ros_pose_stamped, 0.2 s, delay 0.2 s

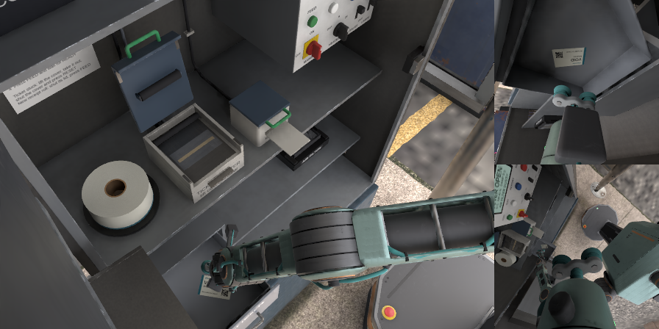R 386 37 1445, 0 2 -100, -67 -75 -2, 40. L 516 580 743, 37 -4 -93, 84 43 32, 40. Camera 168 785 1796, 42 -37 -83, -68 -74 -1
right_pose: {position: {x: 0.3865, y: 0.0372, z: 1.4446}, orientation: {x: -0.934, y: 0.356, z: 0.005, w: 0.011}}
right_gripper: {position: 0.0400}
left_pose: {position: {x: 0.5162, y: 0.5800, z: 0.7427}, orientation: {x: 0.527, y: 0.828, z: 0.084, w: 0.173}}
left_gripper: {position: 0.0400}

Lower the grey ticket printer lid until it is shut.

right_pose: {position: {x: 0.3864, y: 0.0372, z: 1.4447}, orientation: {x: -0.934, y: 0.356, z: 0.005, w: 0.012}}
left_pose: {position: {x: 0.4922, y: 0.5655, z: 0.8417}, orientation: {x: 0.538, y: 0.809, z: 0.136, w: 0.192}}
